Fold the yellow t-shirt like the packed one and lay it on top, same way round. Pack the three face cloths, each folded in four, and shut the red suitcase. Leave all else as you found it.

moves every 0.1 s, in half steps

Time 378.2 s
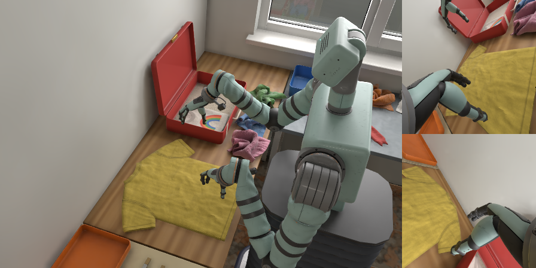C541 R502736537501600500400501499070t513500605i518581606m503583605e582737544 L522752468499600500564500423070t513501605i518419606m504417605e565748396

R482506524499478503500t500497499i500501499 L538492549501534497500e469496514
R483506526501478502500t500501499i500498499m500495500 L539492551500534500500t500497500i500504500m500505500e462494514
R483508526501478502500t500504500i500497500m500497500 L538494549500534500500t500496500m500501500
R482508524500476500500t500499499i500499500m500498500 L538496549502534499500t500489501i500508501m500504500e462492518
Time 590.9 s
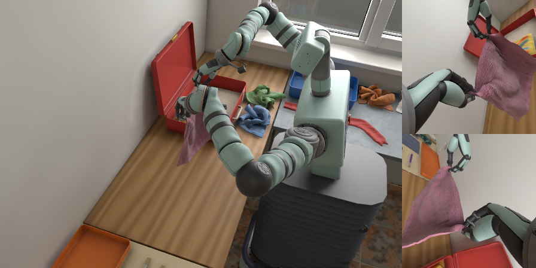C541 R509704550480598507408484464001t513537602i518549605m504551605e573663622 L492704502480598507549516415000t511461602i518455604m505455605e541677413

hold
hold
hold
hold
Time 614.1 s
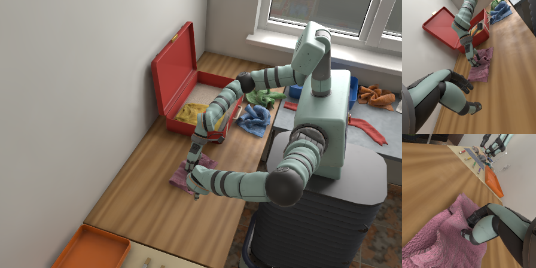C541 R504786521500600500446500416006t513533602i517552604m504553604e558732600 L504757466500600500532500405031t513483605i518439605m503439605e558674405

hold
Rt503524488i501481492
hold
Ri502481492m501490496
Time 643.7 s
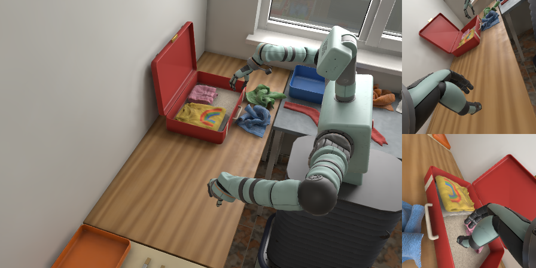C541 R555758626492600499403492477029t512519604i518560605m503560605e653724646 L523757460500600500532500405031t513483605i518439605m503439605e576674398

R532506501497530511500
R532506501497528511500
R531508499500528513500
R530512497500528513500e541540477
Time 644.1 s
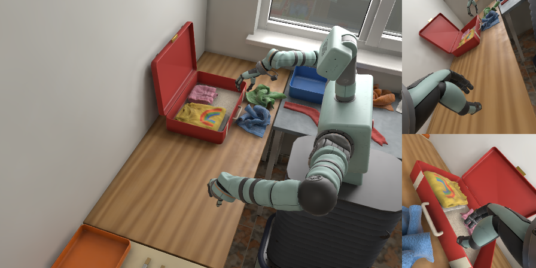C541 R561760626482598501402482499029t512518604i518560605m503560605e664726644 L523757460500600500532500405031t513483605i518439605m503439605e576674398

R530516497500528513500e539552471
R530522497502528514500e539562463
R530530497502528514500
R529534498502528514500
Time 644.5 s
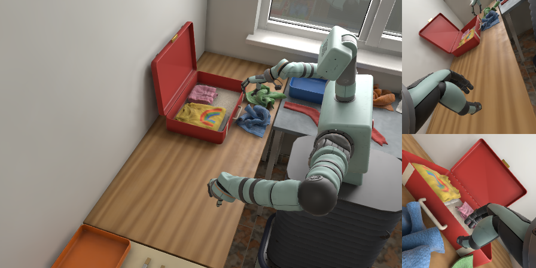C541 R567765626473596506406472520030t512518604i518560605m503560605e673740635 L523757460500600500532500405031t513483605i518439605m503439605e576674398

R522532497503522511500
R516524497502516508500
R508512498501508504500
hold
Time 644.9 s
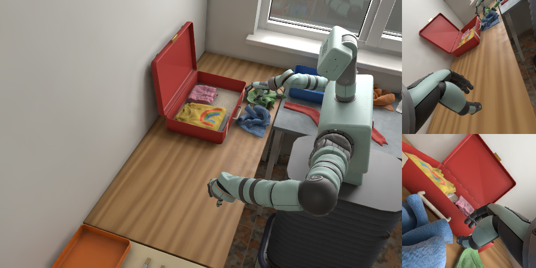C541 R571770626467594511411466531030t512518604i518560605m503560605e678750626 L523757460500600500532500405031t513483605i518439605m503439605e576674398

hold
hold
R503500503494500502500
R504500507489500503500
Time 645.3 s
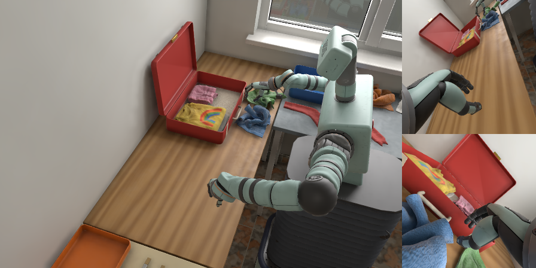C541 R571771626467594508412466532030t512518604i518560605m503560605e678750626 L523757460500600500532500405031t513483605i518439605m503439605e576674398

R505504509481500506500
R505508511475500508500
R503510511473500508500
R502512508474500510500
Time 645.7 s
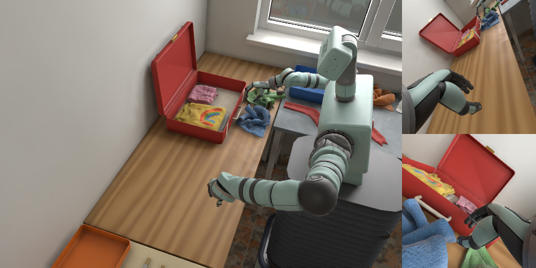C541 R571773628462592491413468538030t512518604i518560605m503560605e682747626 L523757460500600500532500405031t513483605i518439605m503439605e576674398

R502514506474500510500
R501514504473500508500
R499516502475500506500
R498518501478498504500t500501500
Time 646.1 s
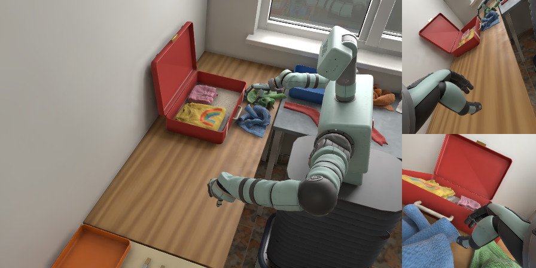C541 R570777628457586473415471544030t512518604i518560605m503560605e683745627 L523757460500600500532500405031t513483605i518439605m503439605e576674398

R496522495480498504500
R495524489482498503500i500499500m500499500
R495520489486498502500
R498514492490500503500
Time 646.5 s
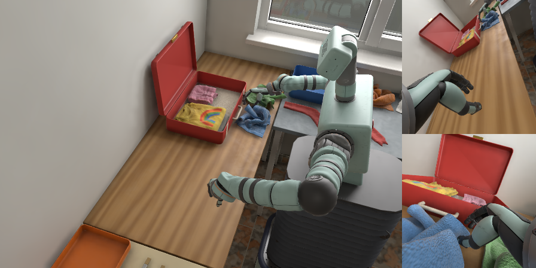C541 R569782626455581462415475546028t512519604i518559605m503560605e682744628 L523757460500600500532500405031t513483605i518439605m503439605e576674398

R500506494494500502500
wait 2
Rt500502500i500498500m500498500
Rt501504499i500497499
R501496498t500502500i500498500
Rt500504499i500497499m500498499
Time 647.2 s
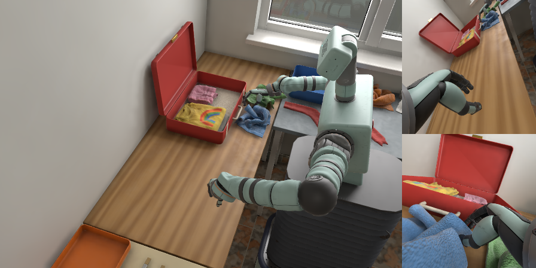C541 R569783625455580461415475547023t513522604i518557605m503558605e681745628 L523757460500600500532500405031t513483605i518439605m503439605e576674398

Rt501510498i500494499m500497499
R500498500t500502500i500498500m500498500
R499498498t500505500i500497500m500498500
Rt499496502i500501501m500499501
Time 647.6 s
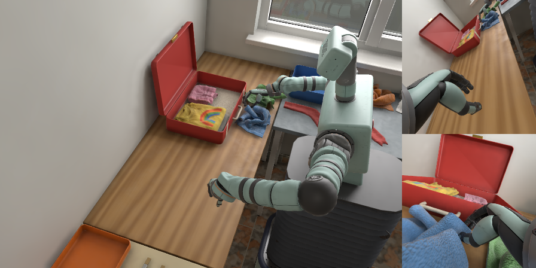C541 R569783625455580461415475547015t513526603i518554605m503555605e681745628 L523757460500600500532500405031t513483605i518439605m503439605e576674398

R501498498t500502500i500499500m500499500
Rt501514495i499491497m500494498
Rt503526488i499482493m500490496
R502496499t503527487i499482492m501490496
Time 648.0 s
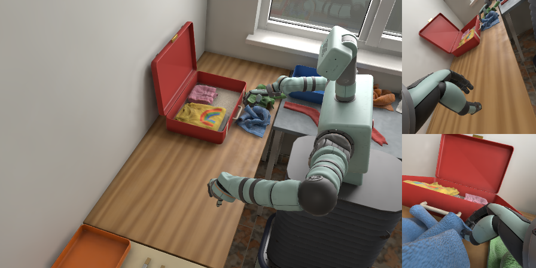C541 R569783625455580461415475547001t513535601i517548603m503550603e681745628 L523757460500600500532500405031t513483605i518439605m503439605e576674398

Rt503520490i500486494
Ri500485494m500496499
Rt503519490m500495498
Rt502520490i498483493m500494499
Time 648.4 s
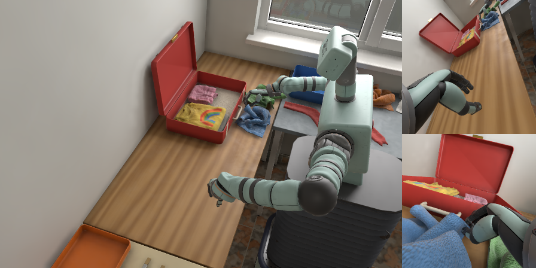C541 R569783625455580461415475547000t514537601i519547604m504545602e681745628 L523757460500600500532500405031t513483605i518439605m503439605e576674398

Rt502520489m500495498
Rt503521489i498482492m500494498
Rt503522488
Ri500482491
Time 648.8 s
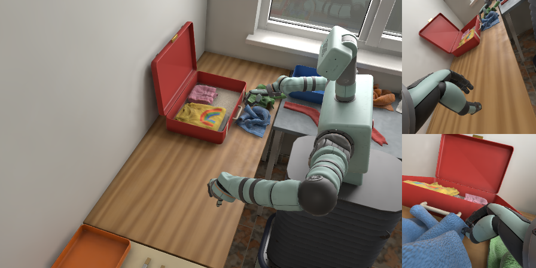C541 R569783625455580461415475547000t514537602i519546604m503544603e681745628 L523757460500600500532500405031t513483605i518439605m503439605e576674398

Rt503523488i497482492m501494498
hold
Ri499482491
Rt503524487i498481491m500493497
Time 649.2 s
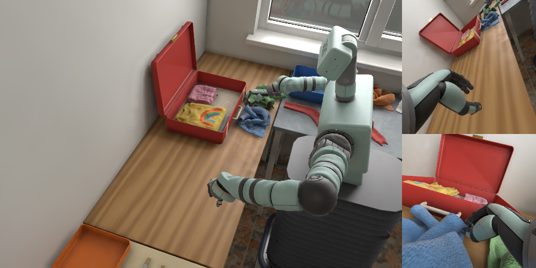C541 R569783625455580461415475547000t513538602i518546605m504544603e681745628 L523757460500600500532500405031t513483605i518439605m503439605e576674398

R502494499i498481490
R503482497503498495500i499480490 L501496502502496501500
R503466495505496490500t504524486m500492496 L499496504502492501500t500501500i500499500m500499500
R503448491509494487500 L497496505505488503500
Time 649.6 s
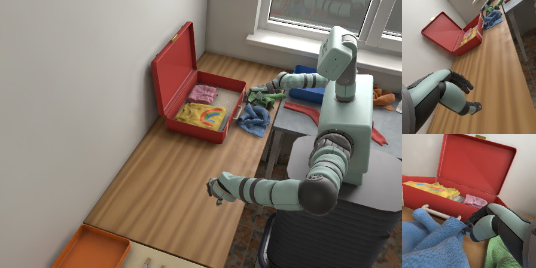C541 R569778624460583462413478544000t513538602i517546605m503543603e681743630 L522756461499600502536502407032t513483605i518438605m503438605e576674398

R502436485509492483500 L496496507507484502500
R499432482510490484500t504525486 L497496509505482503500t500501500
R494434479511486488500 L497498511506482505500t500502500i500499500m500499500
R489440472511484488500 L497498511506482505500
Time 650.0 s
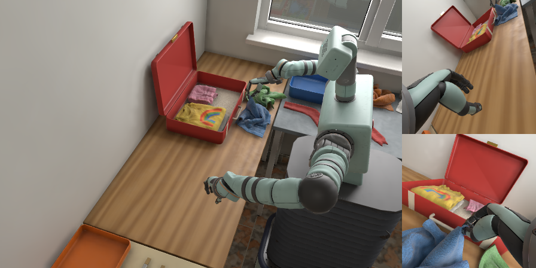C541 R568764620473590467407485535000t513538602i517546605m502543603e676731638 L521756463496600506548507413034t512484605i518437605m503437605e576673399

R486440467510484491500i499479490 L497498511506480505500i500498500m500498500
R483442459508484493500 L497498511506480505500
R482444455508484493500 L498498513506482505500t500501500
R479446452510484491500i499479489e436458523 L498498513506482505500i500499500
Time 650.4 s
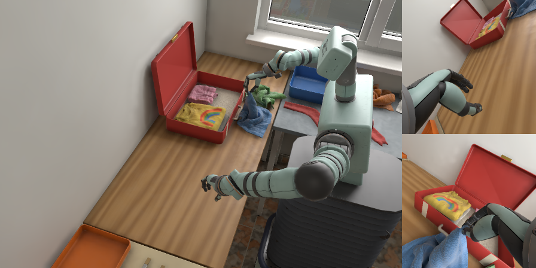C541 R565753611483594471403489523000t513538603i517545605m502542603e666718645 L520757466492599509560512421037t512485605i518436605m503436605e574667404

R479448450510484491500 L500498513506482505500t500502500i500499500m500499500
R479448452510484493500 L500498515507482504500i500499500
R481448451510486493500m502493496 L498498513507482504500i500499500m500498500
R481448449510490497500 L497498511510482499500i500499500
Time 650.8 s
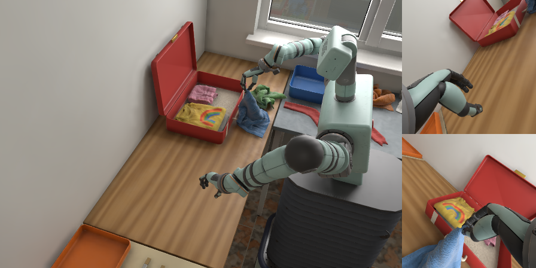C541 R560742600491597478401494511000t513538603i517545605m504543604e651711648 L519757470488599513570517431039t512487605i518435605m503434605e568658416

R481450451509494503500 L497496511515482493500t501502500i500499500
R481450451510498505500t504526485m500492496 L495496510518484490500i500499500
R479448450512498505500 L495496510518484490500i500498500m500499500
R479450450512498505500 L495498512518484490500t500501500
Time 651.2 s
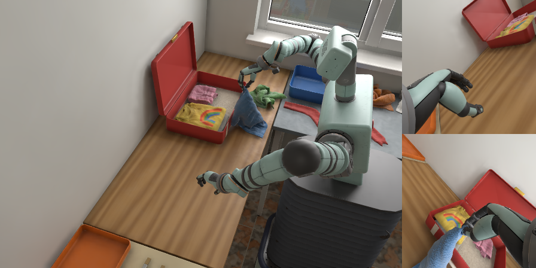C541 R555732590489598486401490509000t513538603i518545605m505543604e635709648 L518757473493597524580520443042t513488605i518433605m503433605e567660415

R479452450510498505500 L496498514518484490500t500501500m500499500
R476454449510498505500 L497498511518484490500
R476454449512500505500 L497496511520484490500t500501500i500499500m500499500
R478456448512500505500 L495496512520484490500
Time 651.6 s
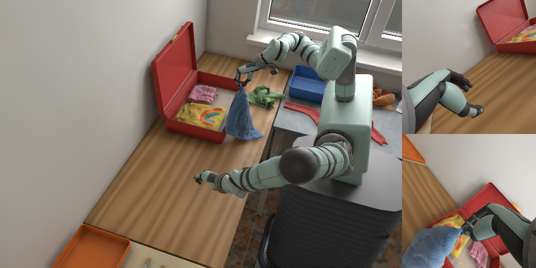C541 R549722579486599495401486507000t514538603i518545605m505543604e616704644 L516757477497593538588520457044t513489605i518432605m503432605e566664413

R477460446510498505500 L497498511518484490500t500501500i500499500m500499500
R477464446509500508500e428478461 L497498511520486490500t500501500
R480466448507500510500e432482456 L498498513524490489500t500501500i500499500m500499500
R479468446504502513500 L497498511526494488500t500501500
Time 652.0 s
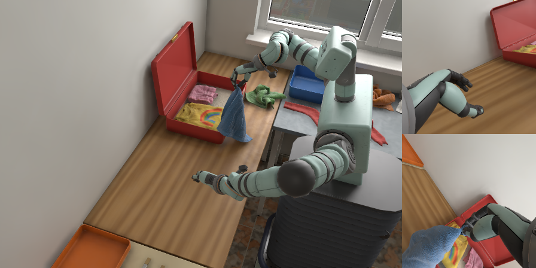C541 R544715567480598501402480506000t514538603i518545605m505543604e600698635 L515757480501585552593518468045t513490605i518431605m503432605e565671409

R479470444501504516500 L497496509528496487500t500501500i500499500m500499500
R479472444501504518500 L496496507530496489500t500501500
R479472444501502518500 L496496507530494489500t500501500i500499500m500499500
R479474444501502516500 L497498511529496487500t500501500e478508517
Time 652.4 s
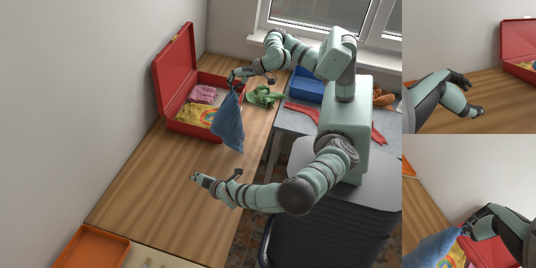C541 R538709554467594503406467509000t514538603i518545605m505543604e588692625 L514757482506572570596516476047t513491605i518431605m503431605e566680403

R477476446501504516500 L498500515529498487500t500501500i500499500m500499500e467496531
R477478444501504516500 L500500515529498487500t500501500e466496533
R479480444501502516500 L500498513528496487500e467498535
R484484453500502515500 L500500508522498489500e469500535
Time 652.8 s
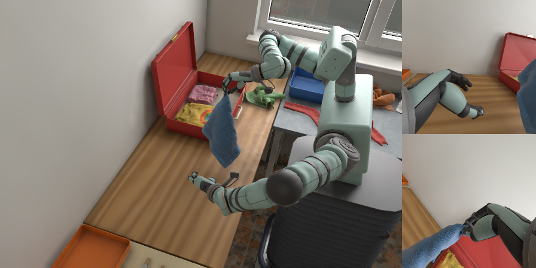C541 R532705542457590505411456511000t514538603i518545605m505543604e579688612 L513757485511554583597511480049t513491605i518430605m503430605e560680409

R490490467499502511500 L500498508517498493500e476502526
R497492484500500506500 L502496506509498495500e486500517
hold
hold
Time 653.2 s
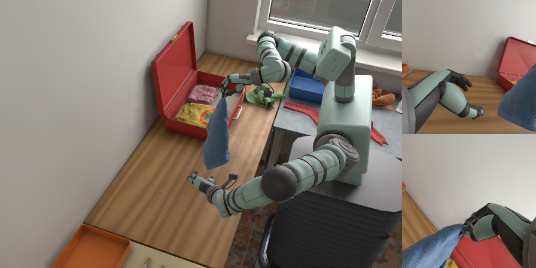C541 R530704539453588506412453511000t514538603i518545605m505543604e576687608 L513757486512549586598508482049t513491605i518430605m503430605e557680412

hold
R502498501
hold
hold
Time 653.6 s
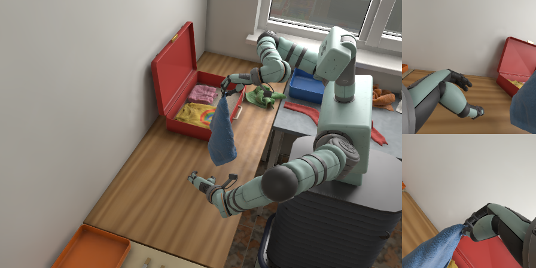C541 R530704539453588506412453511000t514538603i518545605m505543604e576688608 L513757486512549586598509482049t513491605i518430605m503430605e557680412

hold
hold
hold
hold
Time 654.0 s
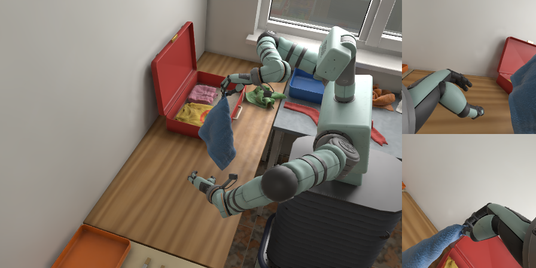C541 R530704539453588506412453511000t514538603i518545605m505543604e576688608 L513757486512549586598509482049t513491605i518430605m503430605e557680412

hold
hold
hold
hold
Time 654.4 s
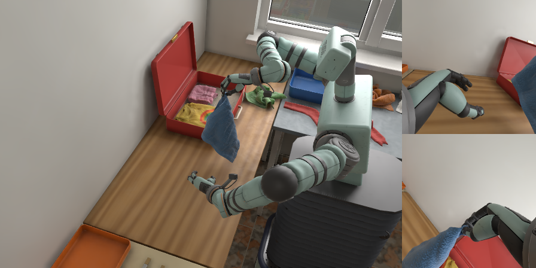C541 R530704539453588506412453511000t514538603i518545605m505543604e576688608 L513757486512549586598509482049t513491605i518430605m503430605e557680412

hold
hold
hold
hold
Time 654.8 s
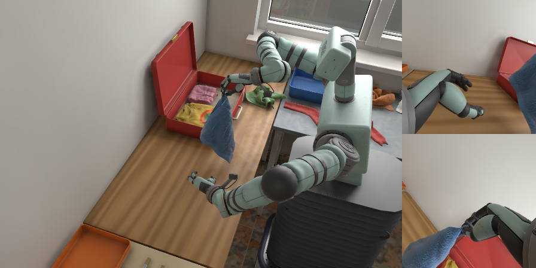C541 R530704539453588506412453511000t514538603i518545605m505543604e576688608 L513757486512549586598509482049t513491605i518430605m503430605e557680412

hold
hold
hold
hold
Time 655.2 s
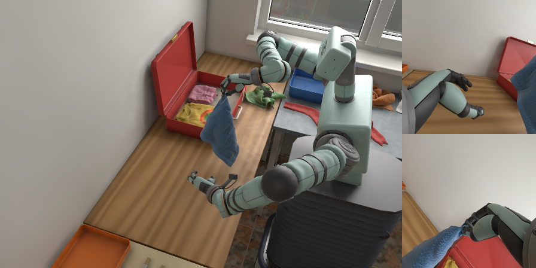C541 R530704539453588506412453511000t514538603i518545605m505543604e576688608 L513757486512549586598509482049t513491605i518430605m503430605e557680412

hold
hold
hold
hold
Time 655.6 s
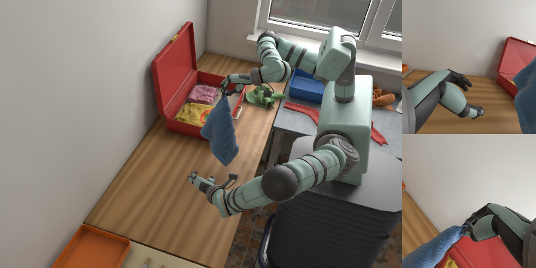C541 R530704539453588506412453511000t514538603i518545605m505543604e576688608 L513757486512549586598509482049t513491605i518430605m503430605e557680412

hold
hold
hold
hold
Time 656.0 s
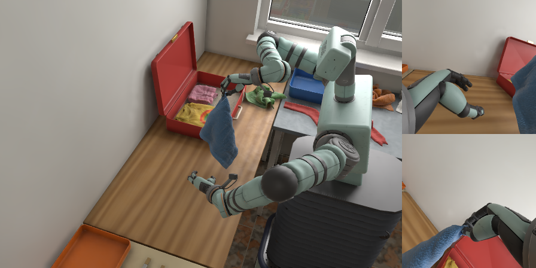C541 R530704539453588506412453511000t514538603i518545605m505543604e576688608 L513757486512549586598509482049t513491605i518430605m503430605e557680412

hold
hold
hold
hold
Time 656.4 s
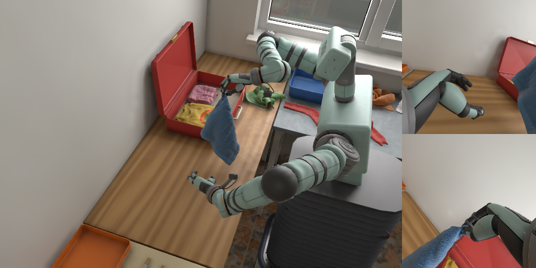C541 R530704539453588506412453511000t514538603i518545605m505543604e576688608 L513757486512549586598509482049t513491605i518430605m503430605e557680412

hold
hold
hold
hold
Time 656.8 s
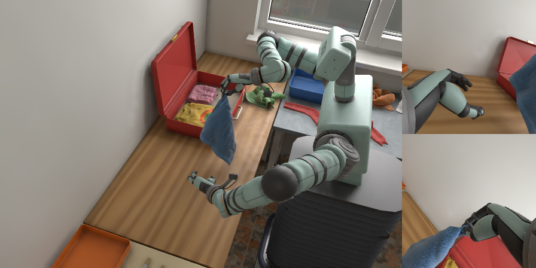C541 R530704539453588506412453511000t514538603i518545605m505543604e576688608 L513757486512549586598509482049t513491605i518430605m503430605e557680412

hold
hold
hold
hold
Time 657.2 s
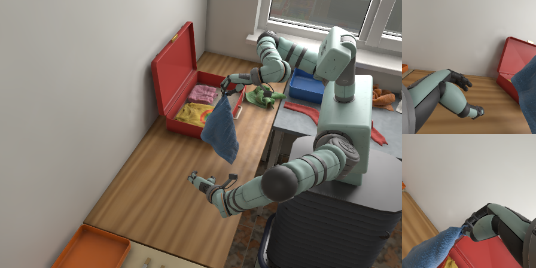C541 R530704539453588506412453511000t514538603i518545605m505543604e576688608 L513757486512549586598509482049t513491605i518430605m503430605e557680412

hold
hold
hold
hold
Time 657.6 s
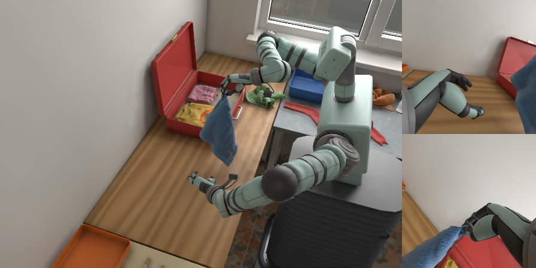C541 R530704539453588506412453511000t514538603i518545605m505543604e576688608 L513757486512549586598509482049t513491605i518430605m503430605e557680412

hold
hold
hold
hold
